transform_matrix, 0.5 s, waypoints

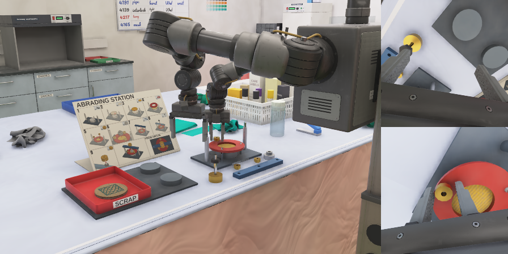R 651 -48 75, 0 0 -100, -76 -65 0, 37. L 519 233 172, 0 0 -100, 90 44 0, 110. Base. Camera -500 1137 596, 72 -64 -28, -67 -74 -2
right matrix: 0.647 -0.763 -0.005 0.651 -0.763 -0.647 0.001 -0.048 -0.004 0.003 -1.000 0.075; gripper: 0.037
left matrix: -0.440 0.898 0.003 0.519 0.898 0.440 0.003 0.233 0.001 0.004 -1.000 0.172; gripper: 0.110
base: 0.000 0.000 0.000

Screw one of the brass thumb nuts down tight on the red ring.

right matrix: 0.951 0.309 -0.004 0.652 0.309 -0.951 -0.005 -0.048 -0.005 0.004 -1.000 0.075
left matrix: -0.443 0.897 -0.002 0.519 0.897 0.443 -0.005 0.234 -0.003 -0.004 -1.000 0.171
